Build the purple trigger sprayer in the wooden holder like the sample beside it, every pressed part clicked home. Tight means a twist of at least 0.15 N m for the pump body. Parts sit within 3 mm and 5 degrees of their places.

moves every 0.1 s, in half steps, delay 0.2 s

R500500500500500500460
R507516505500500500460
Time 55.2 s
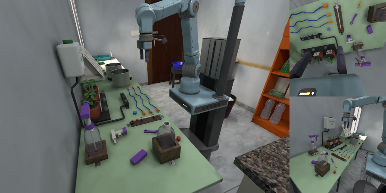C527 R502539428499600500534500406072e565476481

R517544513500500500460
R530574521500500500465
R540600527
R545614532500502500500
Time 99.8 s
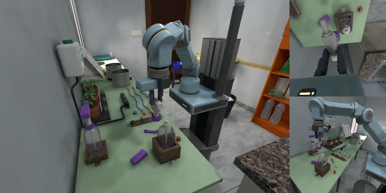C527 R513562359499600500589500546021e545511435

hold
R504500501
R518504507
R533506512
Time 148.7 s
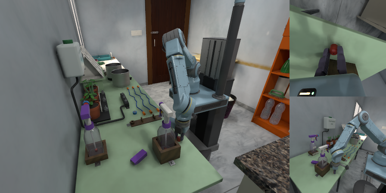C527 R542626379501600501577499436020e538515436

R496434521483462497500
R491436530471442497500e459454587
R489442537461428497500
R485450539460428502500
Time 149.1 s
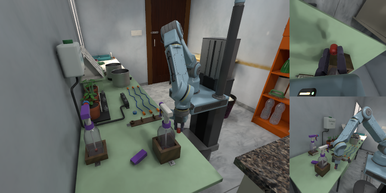C527 R541612383504599488591491460020e534505449

R485452539461430507500
R483454538461434511500
R478456535460438514500e458492600
R476456533457436518500e457500604
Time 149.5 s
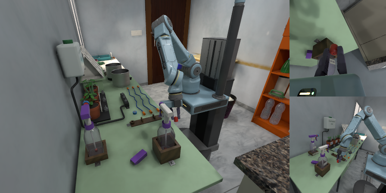C527 R538601392512592463599493514020e524499472

R473454531452436525500e447518610
R467456529449436530500e432542617
R463456521445438535500
R461460511446444537500
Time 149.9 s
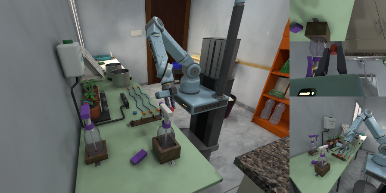C527 R532590399518578440580524555020e514503495

R462464505448450538500
R465470498449456540500
R468476492451464542500
R469480486453468541500
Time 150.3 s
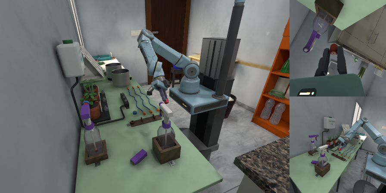C527 R524582401524557421542567561020e500521516

R470482483454472539500
R470484479455476541500
R475484476455480541500
R479486473455482543500
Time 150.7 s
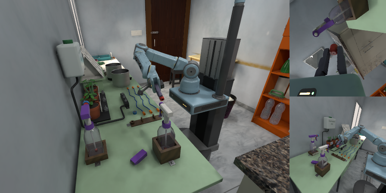C527 R517578398526536411506592539020e491544523

R479490473457486541500
R484490470455488543500
R486492468457492541500
R489492461460494538500
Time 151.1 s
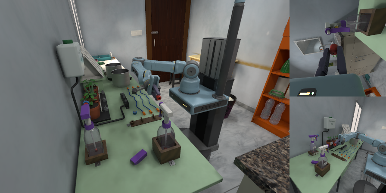C527 R513575392528515405471596506020e486570521

R494494458469496530500
R502498465485498515500
R506498478
R504500491
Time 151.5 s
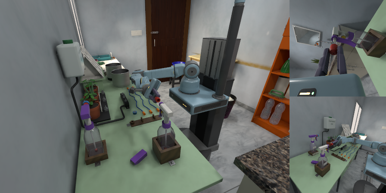C527 R511574384529500404452586485020e486587513

R502500498
hold
hold
hold
R501500496
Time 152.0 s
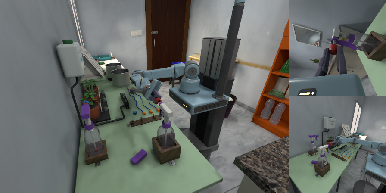C527 R512574383529500404452586485020e486586511

R502500491500498500500
R502500489
R500500490
R502498489
R504498489
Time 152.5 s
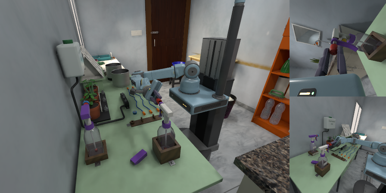C527 R512574381530500405452586485020e486587509

R504498489
R504500489
R504500489
R502498491
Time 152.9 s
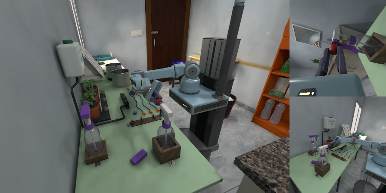C527 R513574379530500405452586485020e485585507

R502498491502500502500
R503498493504500501500
R503496493504500501500
R501496494504500501500
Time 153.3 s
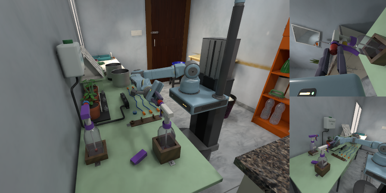C527 R514573377530502405451586486020e485581505

R502498491504500501500
R503496493
R503496493
R504496491
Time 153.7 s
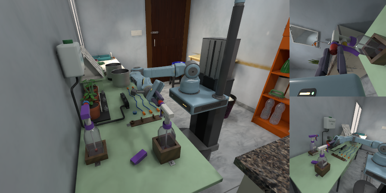C527 R514573375530505405451586489020e485577504

R506496489
R506496487
R502498500
hold
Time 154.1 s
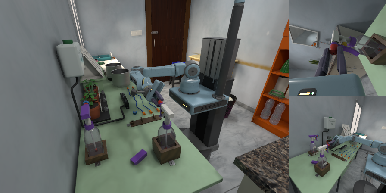C527 R513573375530505405451586489020e485576504

hold
hold
hold
hold
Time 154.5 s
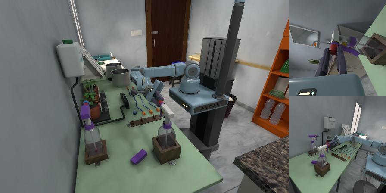C527 R514573375530505405451586489020e485577504

R501500504498498500500
R500502508496498499500
R498506511495498497500
R498504511496498499510
R498504509498498498500
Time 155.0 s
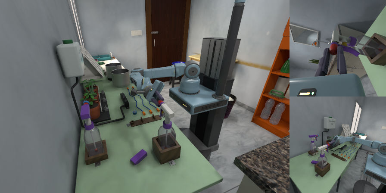C527 R514573376531503405451586486020e485583505

hold
hold
hold
R500504498
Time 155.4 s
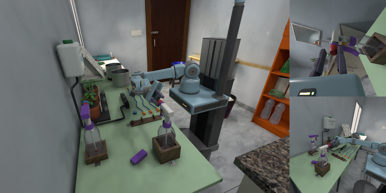C527 R513574378532501405452586485030e486588505

R496506501
R490504520
R482502546502500502500
R474510568517500503500
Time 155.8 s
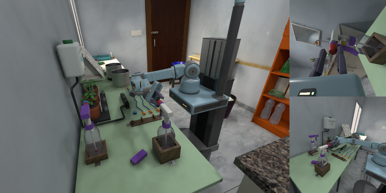C527 R512575379532501405452586485030e486590507

R468518579532500506509
R459528587547502510500
R454536590559504511500
R450544593563504510500e514386564
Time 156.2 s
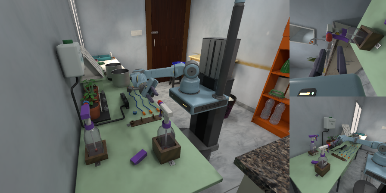C527 R506579396531522407448586503036e487580523

R447548598563504512500e520394551
R445552596563506512500e523398536
R443552596564508514500e524398522
R443556596562508515500e525402505
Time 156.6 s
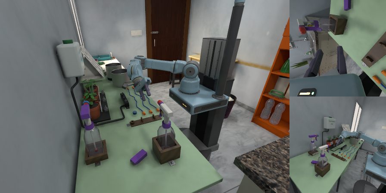C527 R495589416524564427443570542039e491557535

R444558594562508515500
R449558585562508517500
R453558576560510517500
R461556560554510518500e509444439
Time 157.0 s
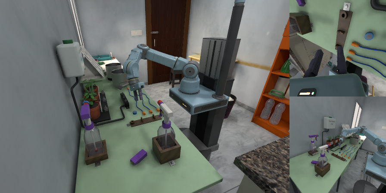C527 R483601437513592463441537572039e496536533

R468554549550508517500e502464435
R481550530535504512500
R488542514520502508500
R495526505
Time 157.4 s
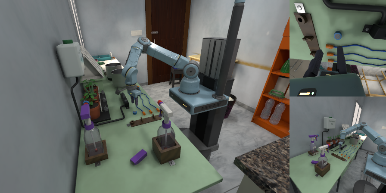C527 R477613448502600497443504582039e497528522

hold
hold
hold
R502520498
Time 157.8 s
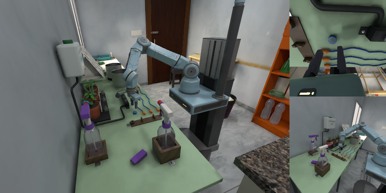C527 R476616449500600500444500583039e496529520

R502540500
R500544500
R500538500
R500534500e488528500
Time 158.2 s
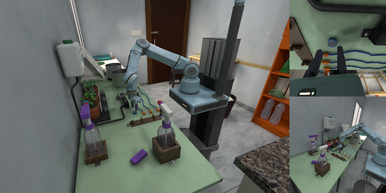C527 R477623449500600500443500582039e494532519

R500530500
R500516498
R501506496
R502500498
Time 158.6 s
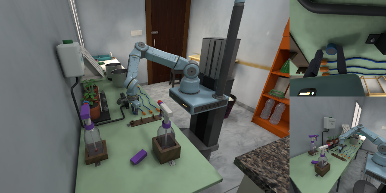C527 R477629449500600500443500582039e492537518

hold
R500500500500500500461
R500500500
hold
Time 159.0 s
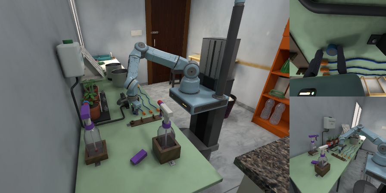C527 R477629448500600500443500582038e492537518

hold
hold
hold
hold
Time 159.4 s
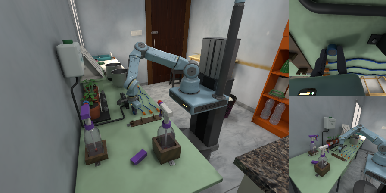C527 R477629448500600500443500582026e492537518

hold
R500478500
R502452498498500500500
R506434491489498496500
R513428481476496492500e514486544
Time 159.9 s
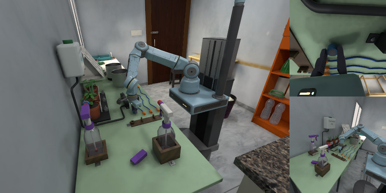C527 R477624448500600499443500582026e494533518

R522432463461494487500e506516562
R533434447448492483500e499542569
R539438436444490482500e493558560
R543436427442490483500e487574547
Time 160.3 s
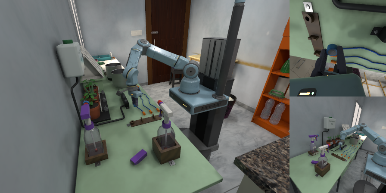C527 R482608440508596473441527576026e496535530

R548438420440492485500e483582530
R551438415440492485500e480590514
R554436410438492485500e477602498
R554440408438494485500
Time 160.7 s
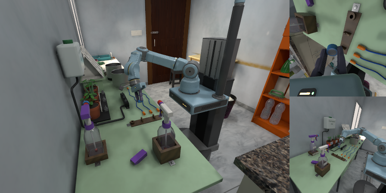C527 R491594424521574436442562553026e493551537

R556444406439494487500
R552448409439494487500
R547454416439496487500
R542460419441498489500
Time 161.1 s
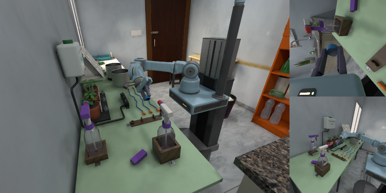C527 R502582404529537412447583517026e488572530

R537470428453498490500e499598429
R531482437466498492500
R520492454481500495500
R512498469
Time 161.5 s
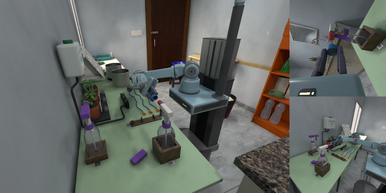C527 R509575389532503405452587487026e487592516

R507500484
hold
hold
hold
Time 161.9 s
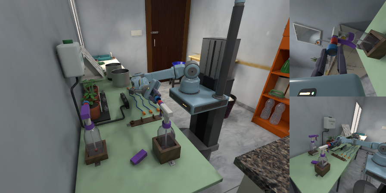C527 R511575385531500405453587484026e487592512

hold
R502500498
R501502494
R502502491500502500500
R502500489
R504498489498502500500
R502502489
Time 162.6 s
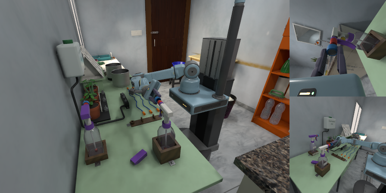C527 R511575383531500405453587485026e486590511

R504500491
R502498489
R502498489
R502500489
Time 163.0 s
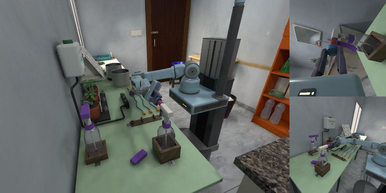C527 R512575381530499405453587484026e486588509

R504500491
R504498491502500502500
R502496491504500501500
R503496493504500501500
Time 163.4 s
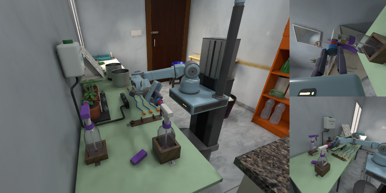C527 R513575379530500405452587485026e485585507

R503498493504500501500
R503496493504500501500
R501496494
R502498491
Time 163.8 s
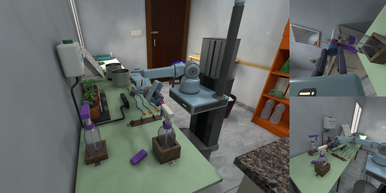C527 R513574377530503405451587488026e485579506

R504498489
R506498489
R502500500
hold
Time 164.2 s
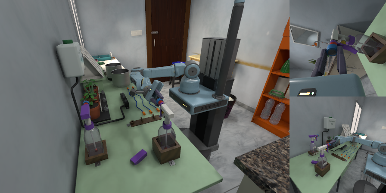C527 R513574377530504405451587488026e485579506

hold
hold
hold
hold
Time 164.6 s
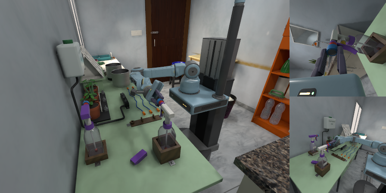C527 R513574377530504405451586488026e485579506

R501502504498500498500
R499504506496500499500
R496506509493500497500
R496506509493500497510
hold
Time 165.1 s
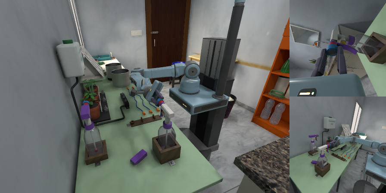C527 R513574378530502405452586487026e485584507

R500500502
hold
hold
R500504500
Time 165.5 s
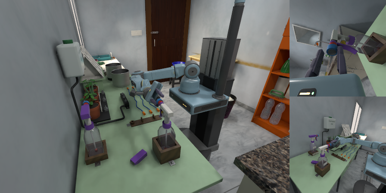C527 R512575379530499405452587485036e486587508

R496506503
R490506520
R485502539503500495500
R483498542517498472500
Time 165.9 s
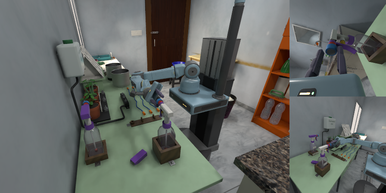C527 R512576380530499405453587485036e486590509

R485496529533498447500
R490500512544500429500
R491504498553504415500
R490508488557508412500
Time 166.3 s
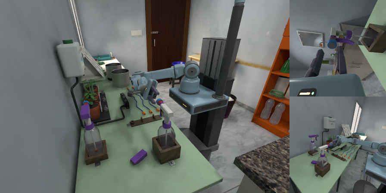C527 R509576387532506405479598499037e486585516

R486512482559510412500
R484518479557514416500
R481524475560520417500
R483528473558524420500e503442461
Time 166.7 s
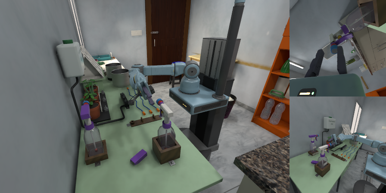C527 R506578384536522409544582537037e485570511

R478534470560526419500
R476540468562530421500
R473540466563534423500
R473542466562538427500
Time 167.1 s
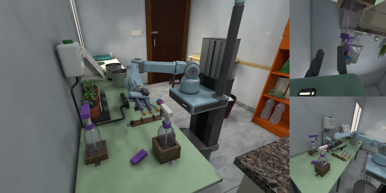C527 R502585378540537416585519548037e486558501

R473544464564542427500
R475542464562546431500
R473544462565550433500
R475542462563550437500
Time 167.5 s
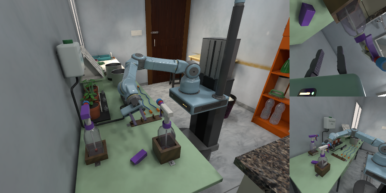C527 R496594371542551425586451515036e490548485

R476540462564554439500e534482412
R480536461564558441500e539488413
R483532463565562443500e542494411
R485528464563564447500e544500412
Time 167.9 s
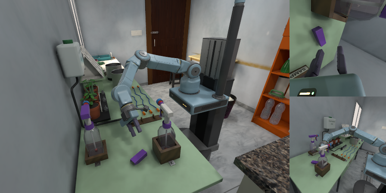C527 R490604363542564435548424456036e496544466

R487526466562566452500e547510414
R492522467563570456500e547518416
R498520468565572457500
R501518471558568463500
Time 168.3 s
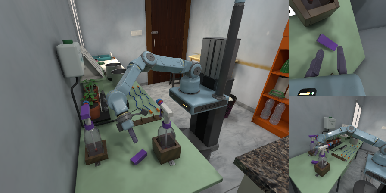C527 R487610355541574448488447416037e506546447

R503520473551562468500
R506520477537546479500
R508520480524530487500
R506512491511514494500
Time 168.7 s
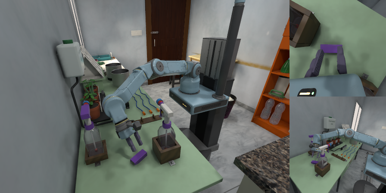C527 R488613349540582460438492422036e515556433

hold
hold
hold
hold
